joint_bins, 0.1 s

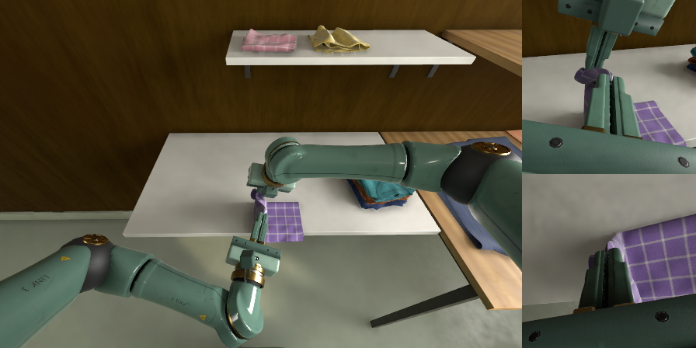R joints 84 20 -96 97 76 -75 -71, 524 -1 875, 37 24 -90, 0 -97 -26, 2. L joints 54 17 -113 109 -13 -118 -52, 420 -2 886, 98 -21 0, -20 -95 -24, 3. Torso joints 312. Base. Head 0 48. Camera 155 0 1346, 67 0 -74, 0 -100 0

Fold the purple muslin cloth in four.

128 128 128 128 128 128 128 1 128 128 128 128 128 128 128 0 128 128 128 128 128 128
